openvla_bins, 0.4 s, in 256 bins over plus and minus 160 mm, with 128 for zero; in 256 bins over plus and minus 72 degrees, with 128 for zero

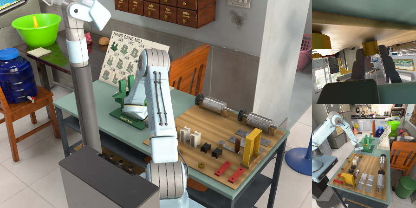R 48 115 1586, 75 57 33, 1 -52 86, 25. Base. Camera 955, -3 -86 -52

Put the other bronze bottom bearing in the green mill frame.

117 73 108 132 115 121 0 128 128 128
